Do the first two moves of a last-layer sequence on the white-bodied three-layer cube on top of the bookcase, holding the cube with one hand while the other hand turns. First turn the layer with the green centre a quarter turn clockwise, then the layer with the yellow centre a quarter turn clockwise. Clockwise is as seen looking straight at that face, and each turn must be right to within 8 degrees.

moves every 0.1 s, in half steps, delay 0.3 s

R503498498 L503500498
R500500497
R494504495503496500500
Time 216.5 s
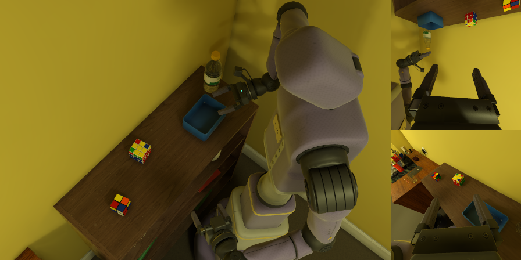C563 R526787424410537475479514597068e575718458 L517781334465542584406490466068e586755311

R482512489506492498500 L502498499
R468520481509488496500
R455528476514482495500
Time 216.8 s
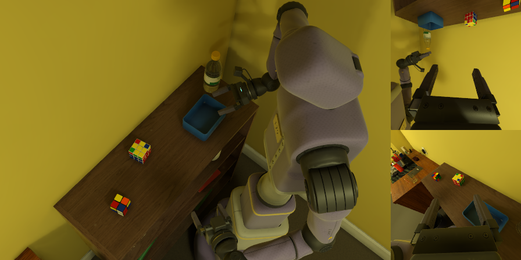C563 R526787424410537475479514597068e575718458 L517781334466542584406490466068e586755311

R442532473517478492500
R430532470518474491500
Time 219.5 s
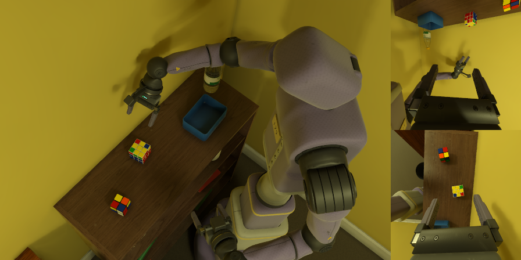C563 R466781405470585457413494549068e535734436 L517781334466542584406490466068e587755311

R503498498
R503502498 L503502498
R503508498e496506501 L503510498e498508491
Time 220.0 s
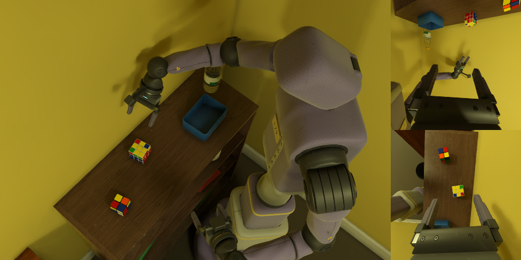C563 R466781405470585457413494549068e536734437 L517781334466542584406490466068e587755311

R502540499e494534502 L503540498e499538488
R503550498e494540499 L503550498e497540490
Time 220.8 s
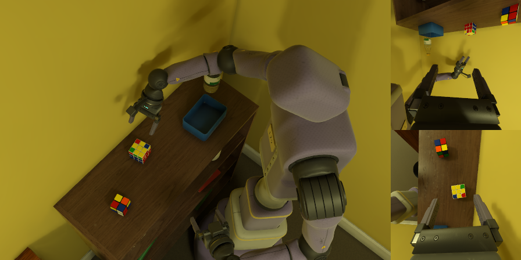C563 R466797405470585457413495549068e535746438 L517796334466542584406490466068e588767307

R502536499e494538499 L502536499e497538492
R503536498e496538501 L502536499e497538492
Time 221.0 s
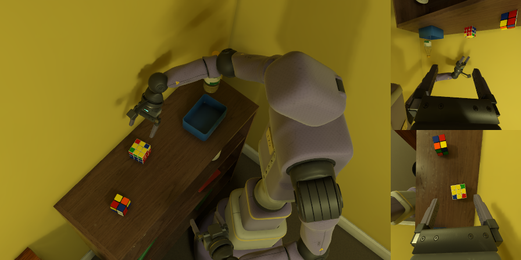C563 R466801405470585457413495549068e535750438 L517801334466542584406490466068e588772307

R503540498e497538500 L503540498e497538492
R504538499e496538501 L504540499e498538494
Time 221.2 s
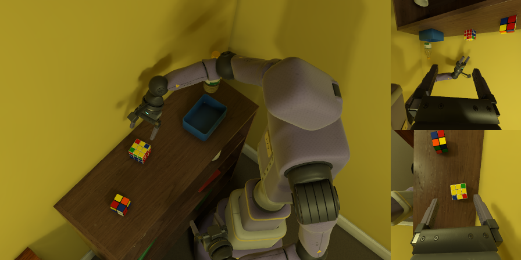C563 R467806405470585457413494549068e534754439 L517805334466542584406490467068e588776306

R503536500e496538501 L503538500e497538492
R502536499e494538499 L502536499e497538492
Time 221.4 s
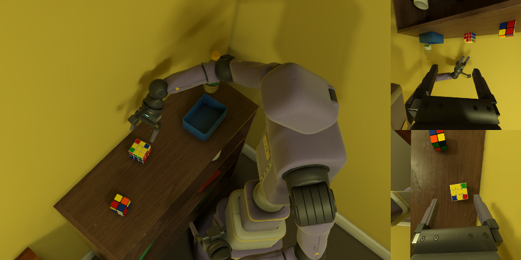C563 R466809405470585457413494549068e534758439 L517808334466542584406490467068e588780305

R502538499e494538499 L502538499e496538491
R503534500e497536502 L502536499e499536488
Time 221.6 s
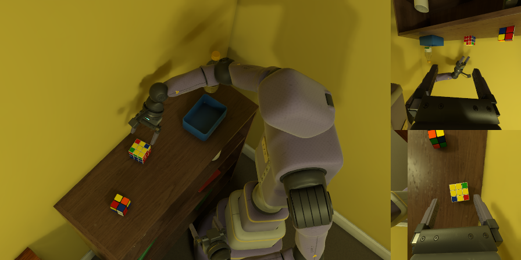C563 R467815405470585457413495549068e534763439 L517814334466542584406490467068e588784305

R504524499e496532505 L502526499e500534487
R503512498e495520504 L503514498e500522487
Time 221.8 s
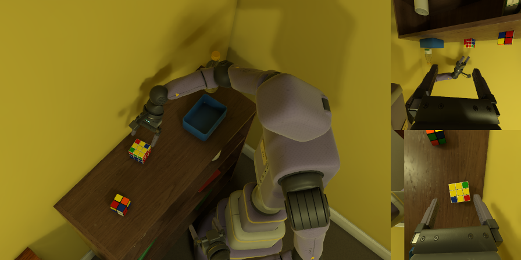C563 R467819405470585457413495549068e534767439 L517818334466542584406490466068e588788304

Re496506501 Le498506491
hold
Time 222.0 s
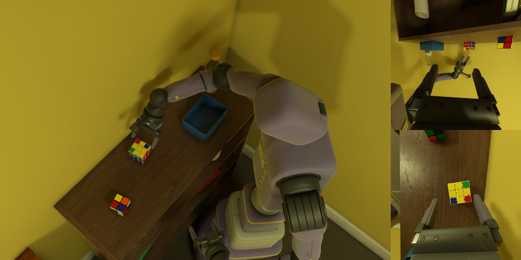C563 R466823405470585457413494549068e534771440 L517823334466542584406490467068e588792302

hold
hold
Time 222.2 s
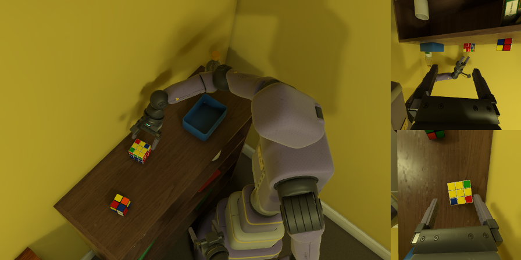C563 R467825405470585457413494549068e534773441 L517824334465542584406490466068e589795301

hold
R496508501498498497500
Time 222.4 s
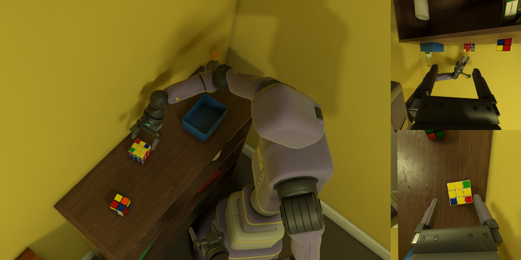C563 R466825405470585457413494549068e534773441 L517824334466542584406490466068e589795301

R490520500494496492500
R485530496
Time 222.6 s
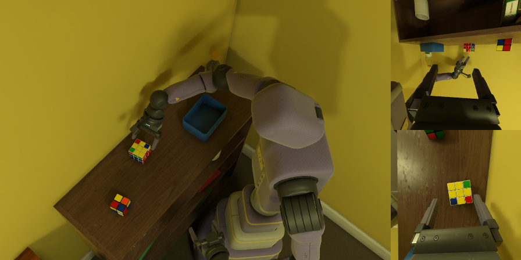C563 R467825405470585457413494549068e534773441 L517824334466542584406490466068e589795301

R483534490498498497500
R489532486
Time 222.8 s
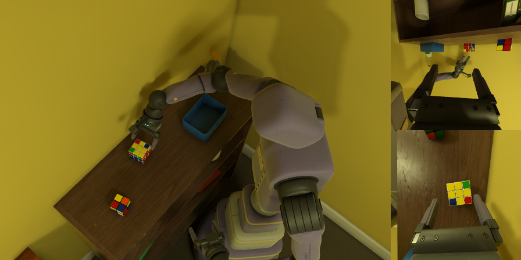C563 R465826405472585456413497548068e533773440 L517824334465542584406490466068e589795301

R495524486 L503498500
R498516491 L503498500
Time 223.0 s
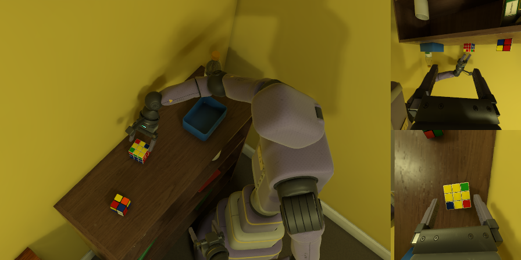C563 R463830405475585454412500548068e530774436 L517825334466542584406490466068e589795301

R501510494
R502504496
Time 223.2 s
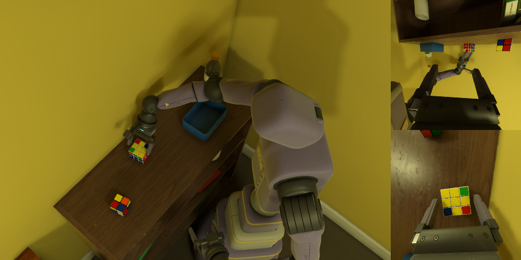C563 R462834403475585453412500547068e527776432 L517825334466542584406490466068e589795301

hold
hold
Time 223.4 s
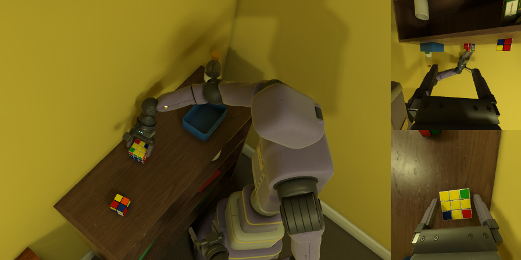C563 R462836402475585453412500547068e526776430 L517824334465542584406490466068e589795301

R503498500500500500478
hold
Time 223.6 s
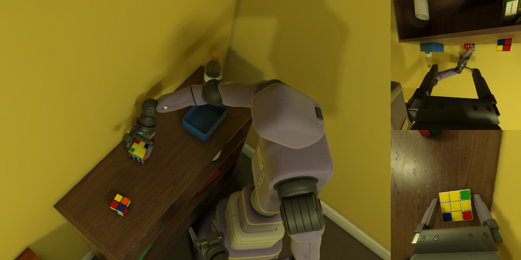C563 R461836402475585453412500547068e526777429 L517824334466542584406490466068e589795301

hold
hold
hold
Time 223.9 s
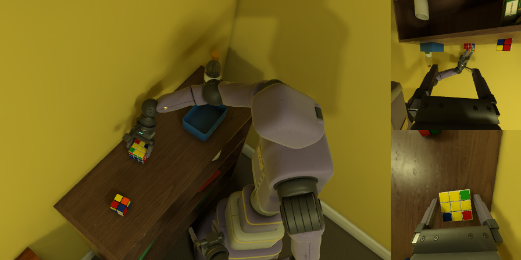C563 R461836402475585453412500547067e526776429 L517824334466542584406490466068e589795301

hold
R503482498 L498496504494500509500
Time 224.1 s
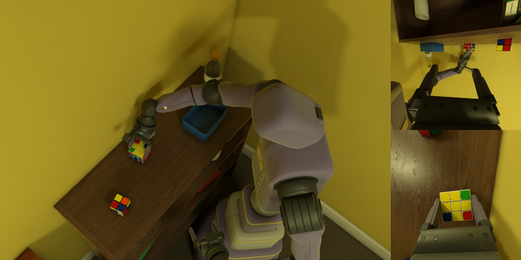C563 R461836402475585453412500547056e526776429 L517824334466542584406490466068e589795301

R505466496500504500500 L491494512487502520500
R510452487494518495500 L486488521476504531500
R517448480488534487500 L478482527467506542500
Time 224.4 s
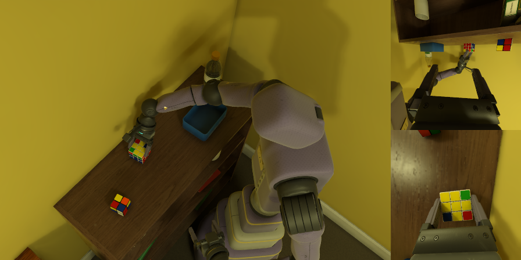C563 R461836402475585453412500547056e526776429 L517824334466542584406490466068e589795301

R519458476483548480500 L474478532459506548500
R518474477478558477500 L472474533456508548500
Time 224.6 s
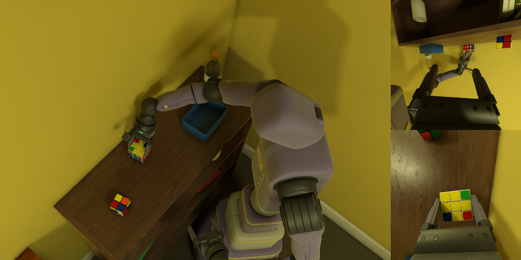C563 R461834402475585454412500548056e527776431 L516824335464543583407484467068e589795301

R518484477475562474500 L471470534455510546500
R518486477475564474500 L472470533452510543500
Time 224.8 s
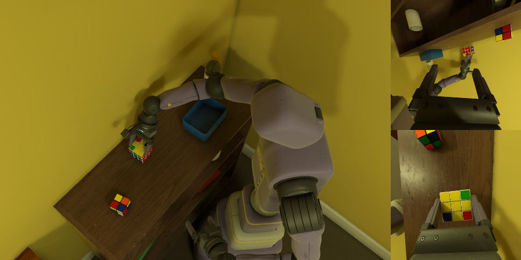C563 R463827399473584454419506559056e529775435 L513822338458547577411464473068e590795303

R518488474475564474500 L474470532450512543500
R518490474472562473500 L474472535448514541500
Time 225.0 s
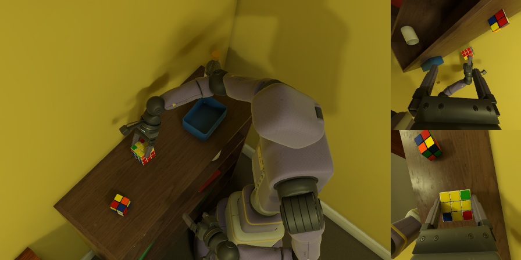C563 R464824397471583453431515570056e531775437 L511820341452551572417448481068e590796305

R520490473470562473500 L474472535450518537500
R520490473470562473500 L472472533451524534500
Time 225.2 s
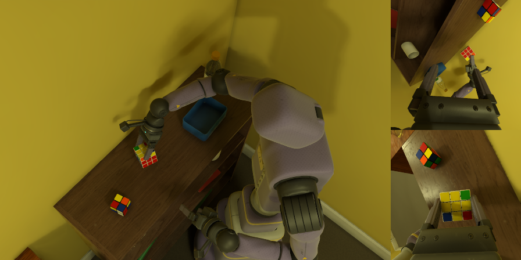C563 R466823394467582453457531585056e533775439 L507816346444555562429429499068e588797307

R518492471470560473500 L474478535452530533500
R518492471468560474500 L474482535455536534500
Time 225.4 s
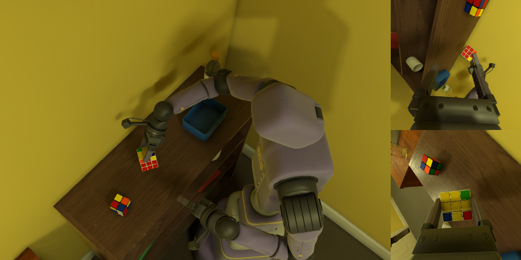C563 R468822392464580453482543588056e535777439 L503813350439557554442421518068e586798310

R520490473466560475500 L472486533457540532500
R520490473465558474500 L471494532457540530500
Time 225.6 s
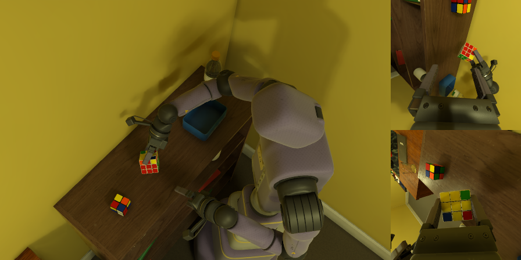C563 R470821389461579453508554584056e537778439 L500810354435559549455419538068e581799312

R518490474465556474500 L474502529458538531500
R516488478469552476500 L476508525462534529500
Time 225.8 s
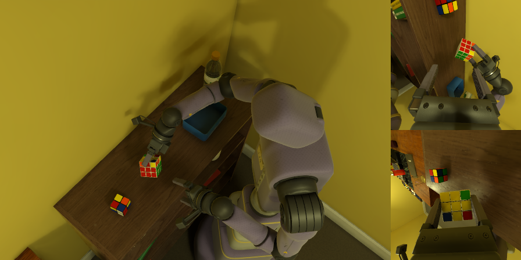C563 R472820386458577453532562572056e540781438 L497808359434559547472423557068e575800312

R512490483477538482500 L482508516473526520500
R507492490484522489500 L490506507484516512500
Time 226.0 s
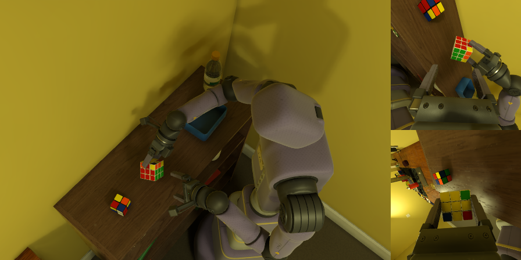C563 R474819383454575453552566554056e542784437 L493807363435559548491431572068e568799310

R506496495492510496500 L497504502492508506500
hold
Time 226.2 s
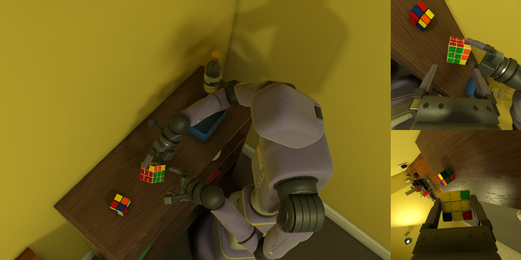C563 R475818381452574453568566534056e545787434 L490808366434559547508443582068e563799309

R502498499500500500500
hold
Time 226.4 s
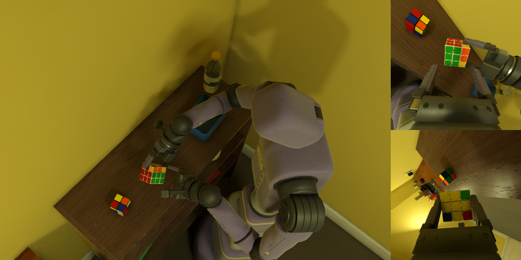C563 R476818380451573453573564523056e546788433 L489809367434559548517450585068e560798309

hold
R503498498
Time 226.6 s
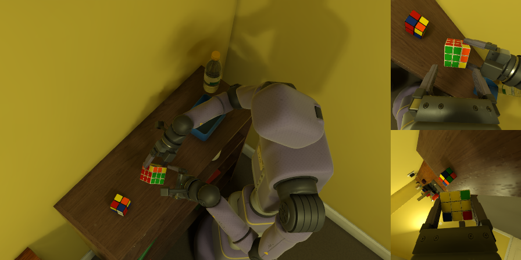C563 R476817380450573453573564521056e546788433 L488809367435559548518451585068e560798309

L505498496
hold
